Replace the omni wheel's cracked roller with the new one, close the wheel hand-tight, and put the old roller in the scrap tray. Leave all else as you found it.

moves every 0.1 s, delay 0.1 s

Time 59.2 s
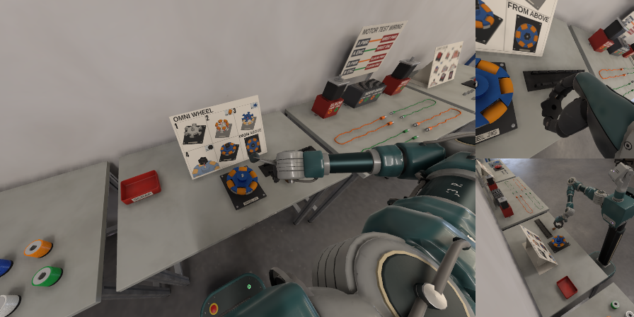C549 R536628342500600500530500595036t515522624i524573625m506573625r490541556l478542552e604555296 E474549

R448492508500486499500
R447498508500486500500
R450504506500486500500
R456508505500488500500
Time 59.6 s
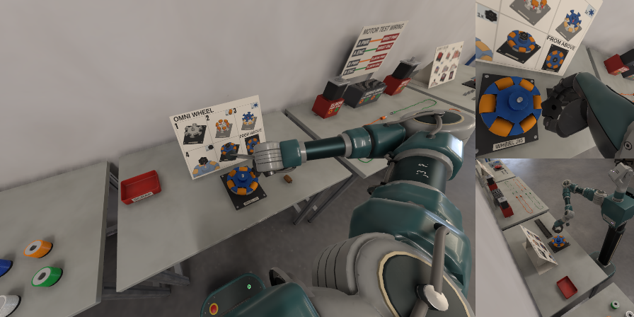C549 R515625346500600500510500599036t515522624i524573625m506573625r490543556l478542551e593554310 E474549

R469512503500490501500
R481514501500493501500
R493510499
hold
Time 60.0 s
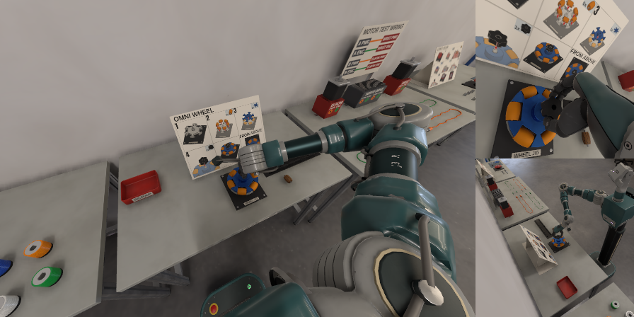C549 R504630347500600499497501600036t515522624i524573625m506573625r490543556l478542551e583555319 E474549

hold
hold
R500502498
R500505498e501499500
